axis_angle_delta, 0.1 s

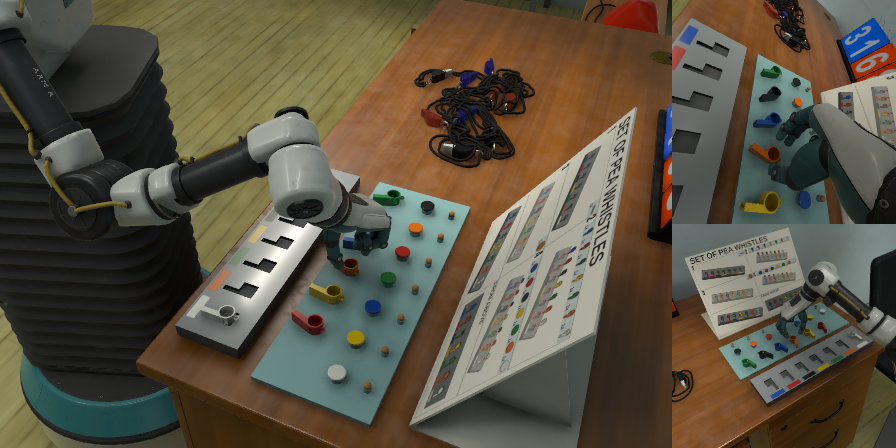R 550 -298 48, 0 0 -100, 67 74 0, 33, tips 15 23 125, 24 71 125, 6 71 125, -10 40 66, -21 39 60. Camera 570 -971 701, -5 75 -66, 100 7 0

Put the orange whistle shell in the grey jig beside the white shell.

position: 0.0 0.0 -0.2; rotation: -0.35 -0.75 0.57 0.2; gripper: 3.3; thumb: 0.0 0.0 0.0; index: 0.0 0.1 0.0; middle: 0.0 0.0 0.0; ring: 0.0 0.0 0.0; little: 0.0 0.0 0.0
